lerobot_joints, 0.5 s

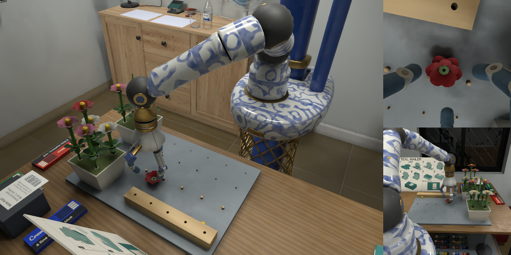R joints -19 59 -58 93 56 61 52, 542 -155 846, 0 0 -100, -31 -95 0, 69, tips 0 -42 147, 36 21 147, -37 21 146. Torso joints 522. Base. Camera 968 263 1426, -67 -44 -60, -54 84 -1
{"j1.pos": -19.2, "j2.pos": 59.3, "j3.pos": -57.6, "j4.pos": 93.0, "j5.pos": 55.9, "j6.pos": 60.9, "j7.pos": 52.4, "grip.pos": 48, "thumb_x.pos": 0.0, "thumb_y.pos": -42.3, "thumb_z.pos": 146.6, "index_x.pos": 36.3, "index_y.pos": 20.9, "index_z.pos": 147.2, "middle_x.pos": -37.0, "middle_y.pos": 21.4, "middle_z.pos": 146.4, "t1.pos": 522.3, "forward.pos": 0.0, "left.pos": 0.0, "turn_left.pos": 0.0}

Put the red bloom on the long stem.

{"j1.pos": -19.1, "j2.pos": 61.6, "j3.pos": -56.0, "j4.pos": 93.0, "j5.pos": 58.0, "j6.pos": 59.0, "j7.pos": 50.9, "grip.pos": 42, "thumb_x.pos": 0.0, "thumb_y.pos": -37.3, "thumb_z.pos": 146.6, "index_x.pos": 32.3, "index_y.pos": 19.0, "index_z.pos": 146.2, "middle_x.pos": -33.0, "middle_y.pos": 19.4, "middle_z.pos": 146.4, "t1.pos": 521.6, "forward.pos": 0.0, "left.pos": 0.0, "turn_left.pos": 0.0}
